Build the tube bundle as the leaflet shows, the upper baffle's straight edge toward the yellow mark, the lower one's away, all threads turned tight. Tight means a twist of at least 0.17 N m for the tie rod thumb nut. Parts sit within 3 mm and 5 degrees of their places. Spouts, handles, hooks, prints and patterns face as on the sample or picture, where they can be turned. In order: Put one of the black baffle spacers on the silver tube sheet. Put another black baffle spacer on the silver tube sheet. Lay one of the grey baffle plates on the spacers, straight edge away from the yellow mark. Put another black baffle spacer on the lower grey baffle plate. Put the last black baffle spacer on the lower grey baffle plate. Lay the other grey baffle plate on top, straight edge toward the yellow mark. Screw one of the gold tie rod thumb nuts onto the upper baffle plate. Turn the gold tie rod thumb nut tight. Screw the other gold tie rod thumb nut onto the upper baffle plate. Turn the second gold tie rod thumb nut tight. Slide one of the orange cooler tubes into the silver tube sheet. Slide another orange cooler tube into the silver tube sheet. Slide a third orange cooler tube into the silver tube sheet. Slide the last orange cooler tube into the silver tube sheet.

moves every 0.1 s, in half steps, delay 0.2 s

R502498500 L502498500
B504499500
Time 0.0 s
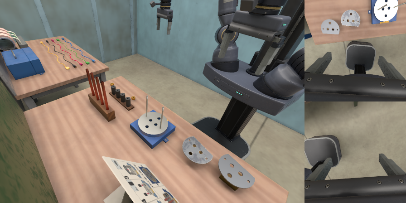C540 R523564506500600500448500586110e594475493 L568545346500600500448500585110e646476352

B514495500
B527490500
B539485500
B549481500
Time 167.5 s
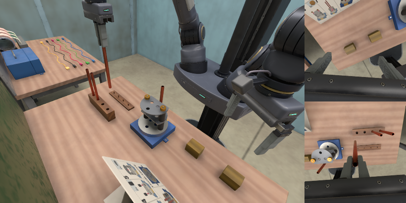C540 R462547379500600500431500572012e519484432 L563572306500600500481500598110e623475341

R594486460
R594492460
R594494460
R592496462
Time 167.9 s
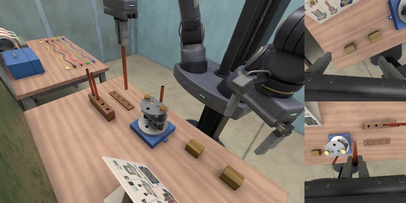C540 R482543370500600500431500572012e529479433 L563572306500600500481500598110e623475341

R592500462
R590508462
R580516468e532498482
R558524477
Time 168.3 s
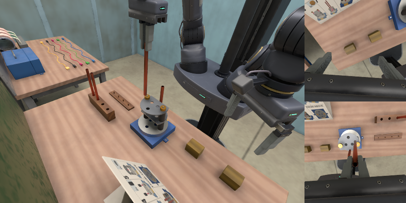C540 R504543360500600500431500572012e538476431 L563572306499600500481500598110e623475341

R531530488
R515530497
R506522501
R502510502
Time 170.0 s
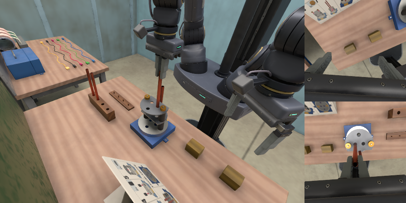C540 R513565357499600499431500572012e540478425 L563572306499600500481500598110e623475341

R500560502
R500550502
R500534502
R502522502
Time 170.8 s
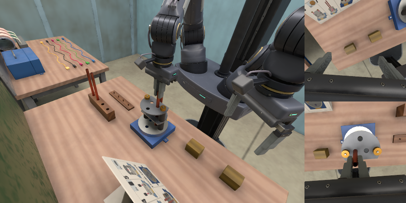C540 R513586357499600499431500572012e537483417 L563572306499600500481500598110e623475341

R499500504500500500516
hold
hold
hold
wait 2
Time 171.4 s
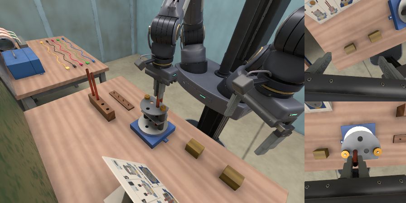C540 R513586357500600499431500572017e537483417 L563572306499600500481500598110e623475341

hold
hold
hold
R502470502
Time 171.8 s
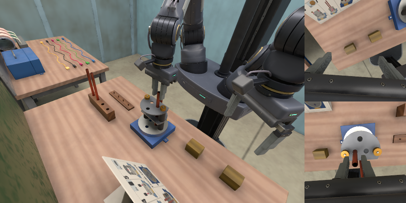C540 R512586357499600499431500572028e537483417 L563572306499600500481500598110e623475341

R495444505
R463446521
R431462539
R410480549
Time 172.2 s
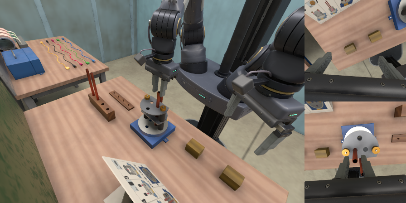C540 R512580357499600499431500572028e538481420 L563572306499600500481500598110e623475341

R410494551
R410498551
R410500549
R410500549
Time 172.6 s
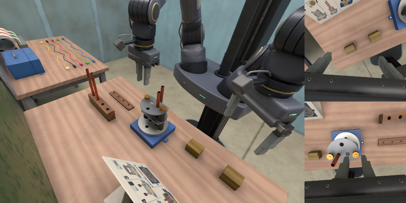C540 R495575366500600499431500572028e531480426 L563572306499600500481500598110e623475341

R405500552
R408502550
R410504549500502500500e461522502
R410504549
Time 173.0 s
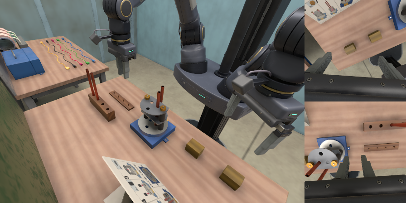C540 R474575376500600499431500572028e522483430 L563572306499600500481500598110e623475341

R410506549
R410510549
R412514547
R422528543
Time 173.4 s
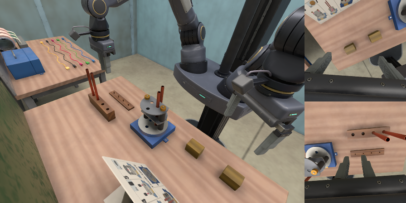C540 R454577386500600500431500572028e513489431 L563572306499600500481500598110e623475341

R437540536
R463544523
R489542506
R502534500
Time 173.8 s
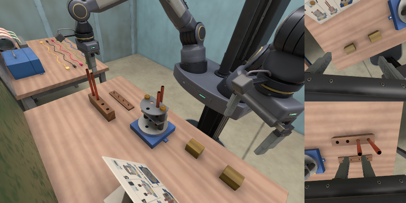C540 R437583395500600500431500573028e502498432 L563572306499600500481500598110e623475341

R502526500
R502512502
R502502502500500500500
hold
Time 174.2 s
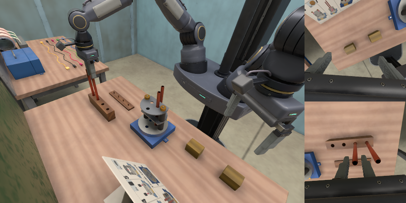C540 R436590396500600500431500572028e500501431 L563572306499600500481500598110e623475341

hold
R502498500500500500472
hold
hold
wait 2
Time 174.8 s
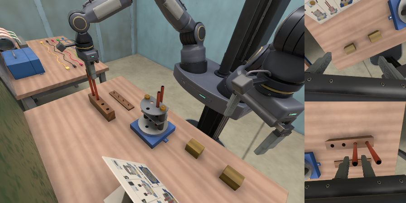C540 R436591396500600500431500572021e499501431 L563572306499600500481500598110e623475341

hold
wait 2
R500470502
R502438502
R502410500
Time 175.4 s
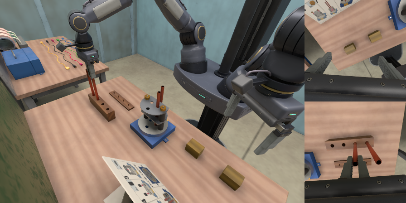C540 R436590396500600500431500572012e499501431 L563572306500600500481500598110e623475341

R506400499
R514396493
R526400485
R542410474
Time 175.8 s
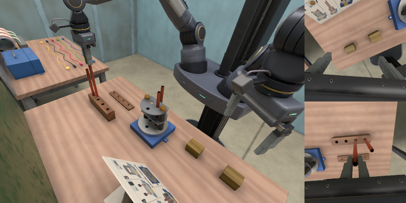C540 R436571396500600500431500573012e503496433 L563572306500600500481500598110e623475341

R558418465
R570434458
R577448453
R582460450
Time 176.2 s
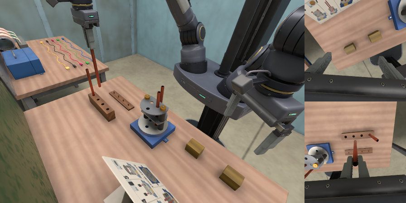C540 R446553389500600500431500572012e510490434 L563572306500600500481500598110e623475341

R587468447
R591476446
R591482446
R589490447e541488482
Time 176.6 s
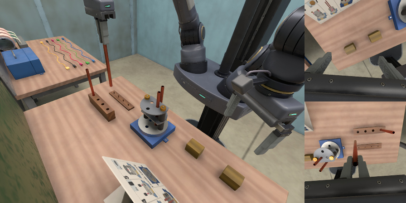C540 R464545378500600500431500573012e520483433 L563572306500600500481500598110e623475341

R589494445
R589496445
R589498445
R582506450
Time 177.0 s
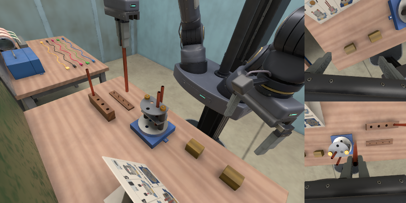C540 R483543366500600500431500573012e529480430 L563572306500600500481500598110e623475341

R575516454
R556526469
R532530484
R513528497
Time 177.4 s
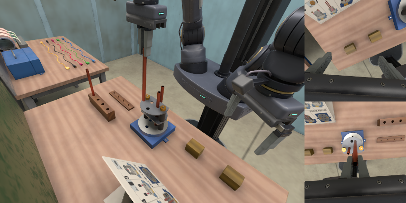C540 R500545355500600500431500572012e535479425 L563572306499600500481500598110e623475341

R504522499
R502512502
hold
hold
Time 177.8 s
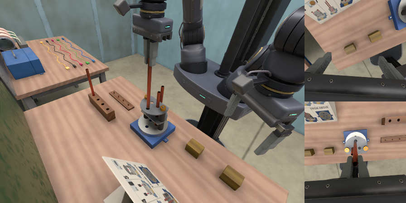C540 R503551353500600500431500572012e536480423 L563572306499600500481500598110e623475341

hold
R499502504
R499508504
R499514504
R500520502
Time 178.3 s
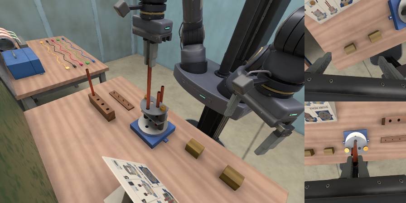C540 R503552353500600500431500572012e536480424 L563572306499600500481500598110e623475341

R502532502
R502542502500500502500
R502550502
R500556502
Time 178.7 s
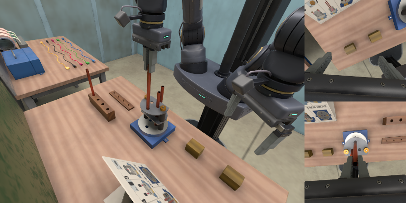C540 R503558353500600500431500572012e536480423 L563572306499600500481500598110e623475341

R500560502
R499562504
R501560504
R502558502
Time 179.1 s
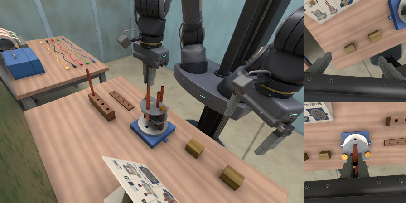C540 R503573353499600500431500572012e534483419 L563572306499600500481500598110e623475341

R502548502
R500534502
R500522502
R502516502
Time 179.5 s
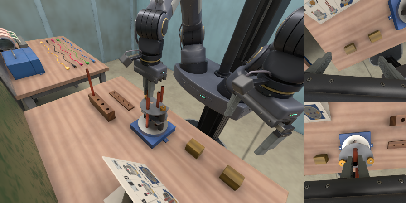C540 R503583353499600500431500572012e533485416 L563572306499600500481500598110e623475341

hold
hold
hold
R500500502500500500516
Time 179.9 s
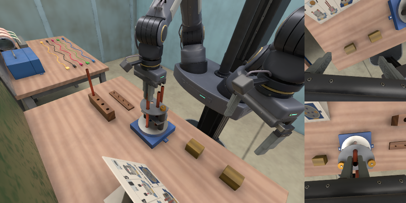C540 R503586353499600500431500572012e532486414 L563572306499600500481500598110e623475341

hold
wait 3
R501498504
hold
hold
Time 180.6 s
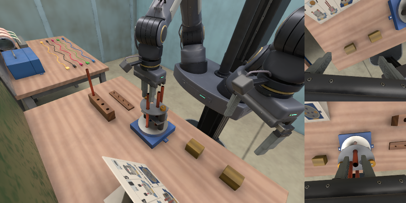C540 R503586353499600500431500572028e532487414 L563572306499600500481500598110e623475341

hold
hold
R500470502
R494444507
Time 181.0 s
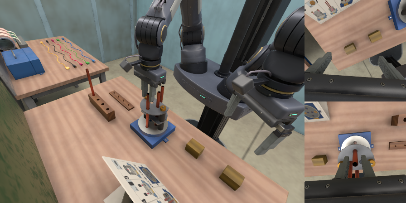C540 R503586353499600500431500572028e532486414 L563572306499600500481500598110e623475341

R466446528
R432464549
R412482561e469496530
R409492565
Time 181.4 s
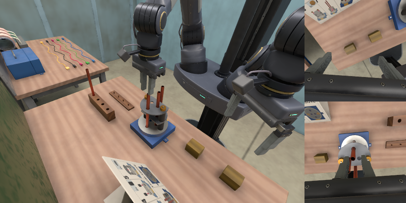C540 R500577356499600500431500572028e532484419 L564572306499600500481500598110e623475341

R411498565
R408500567
R406500566
R409502565
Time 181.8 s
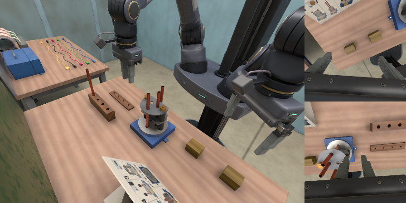C540 R481575368500600500431500572028e524484425 L563572306499600500481500598110e623475341

R411502565500500500500
R411504565
R413506564
R411506563
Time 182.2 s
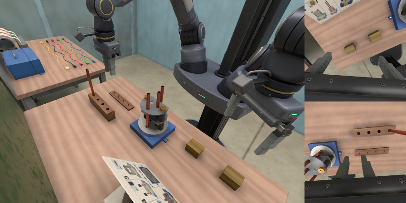C540 R460576382500600500431500572028e515487430 L563572306499600500481500598110e623475341

R409510565
R411516563
R423528555
R437538546
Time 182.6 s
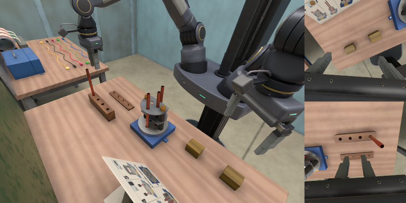C540 R440577396500600500431500572028e505494434 L563572306499600500481500598110e623475341

R464544525
R490542508
R502534500
R502524500
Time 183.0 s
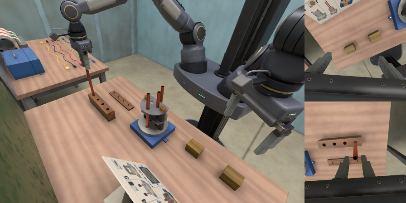C540 R427585405500600500431500572028e496503435 L563572306499600500481500598110e623475341

R502512500
hold
R502498502
hold
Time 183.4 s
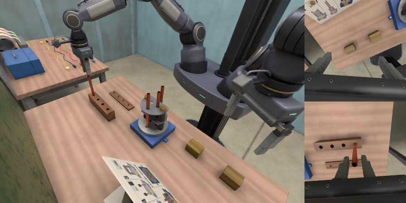C540 R427591405500600500431500572028e495505435 L563572306499600500481500598110e623475341

R502498502500500500472
R502498500
hold
hold
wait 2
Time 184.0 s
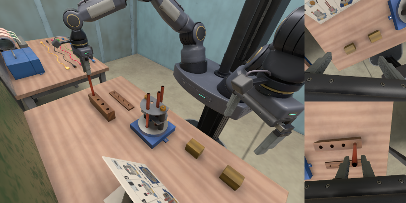C540 R427591405500600500431500572019e495505435 L563572306499600500481500598110e623475341

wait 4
R502498500
hold
hold
R502470500
R502438500
R504412501500500500500
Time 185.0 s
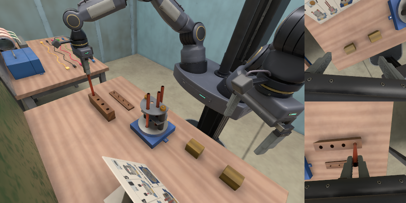C540 R427591405500600500431500572012e495505435 L563572306500600500481500598110e623475341

R506400499
R516398493
R530402486
R548410477
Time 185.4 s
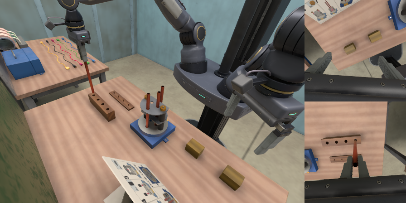C540 R428572404500600500431500572012e498500436 L563572306500600500481500598110e623475341

R561422470
R571438464
R580450460
R587460457e554462497
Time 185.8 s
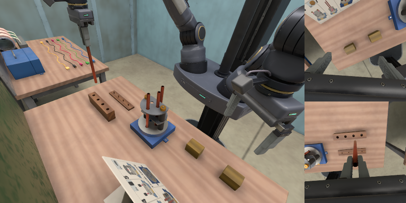C540 R438554399500600500431500572012e506492437 L563572306500600500481500598110e623475341

R589468455
R591474454
R591480454
R593484454
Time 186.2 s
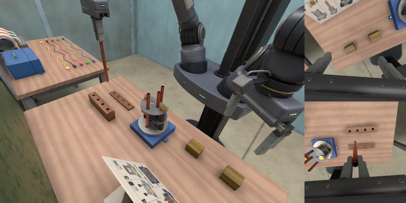C540 R457546389499600500431500573012e518483437 L563572306500600500481500598110e623475341

R593488454
R591492454
R591494454
R594496452
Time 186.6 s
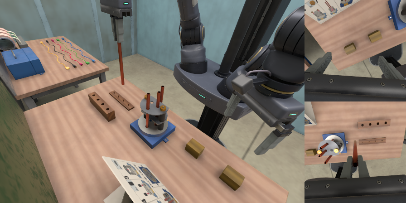C540 R477543379499600500431500572012e527478438 L563572306500600500481500598110e623475341

R591498454
R587506457
R577514463
R554524475
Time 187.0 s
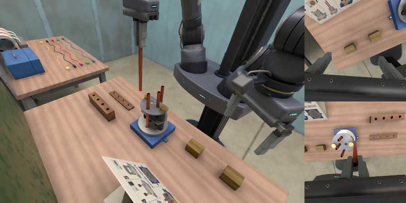C540 R499543367500600500431500573012e536475436 L563572306499600500481500598110e623475341

R532532486
R513530495
R504522501
R502512502
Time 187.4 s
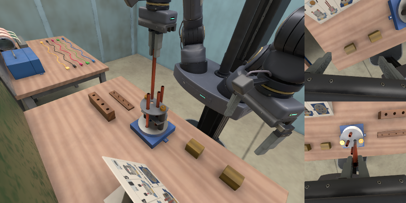C540 R507549363500600500431500572012e538475434 L563572306499600500481500598110e623475341

hold
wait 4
R499496504
hold
hold
